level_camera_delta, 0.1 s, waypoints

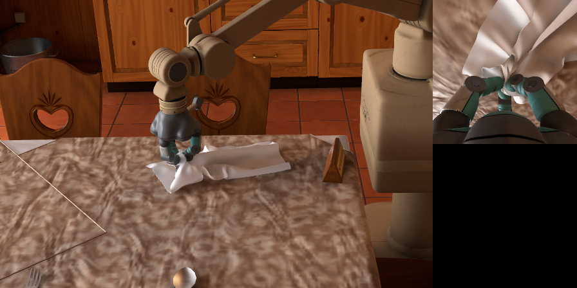R -127 787 1419, 0 100 0, 51 0 -86, 3, tips 0 -13 114, 11 6 113, -9 5 112. Camera 1603, -2 47 88, 100 5 0

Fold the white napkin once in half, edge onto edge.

R482507502500483501497t500511491i486492485m513492486
